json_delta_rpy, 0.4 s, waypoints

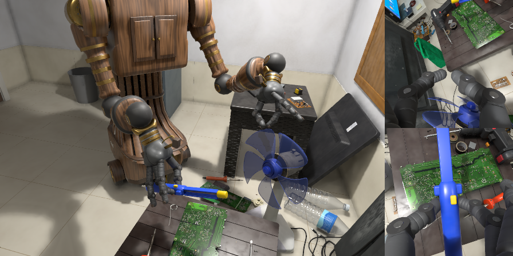R 628 -163 161, 61 17 -77, 47 -86 19, 18, tips 0 -18 144, 23 78 145, 0 18 146, -23 77 145. L 628 173 286, 54 -57 -62, -84 -27 -47, 6, tips 0 13 145, 23 -103 129, 0 -11 147, -23 -103 129. Camera 1121 -414 685, -73 45 -51, 51 86 3

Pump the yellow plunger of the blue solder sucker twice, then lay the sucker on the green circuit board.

{"right": {"position": {"x": 19.1, "y": 34.3, "z": 20.0}, "rotation": {"roll": -3.7, "pitch": -3.2, "yaw": 16.2}, "grip": 0.03, "thumb": {"thumb_x": 0.0, "thumb_y": 28.7, "thumb_z": -14.8}, "index": {"index_x": 0.0, "index_y": -0.1, "index_z": 0.1}, "middle": {"middle_x": 0.0, "middle_y": -43.2, "middle_z": -27.0}, "ring": {"ring_x": 0.0, "ring_y": -0.1, "ring_z": 0.1}}, "left": {"position": {"x": 0.5, "y": -0.7, "z": -0.4}, "thumb": {"thumb_x": 0.0, "thumb_y": 0.2, "thumb_z": -0.8}, "index": {"index_x": 0.0, "index_y": -0.3, "index_z": -0.2}, "middle": {"middle_x": 0.0, "middle_y": -0.4, "middle_z": 0.1}, "ring": {"ring_x": 0.0, "ring_y": -0.3, "ring_z": -0.2}}}
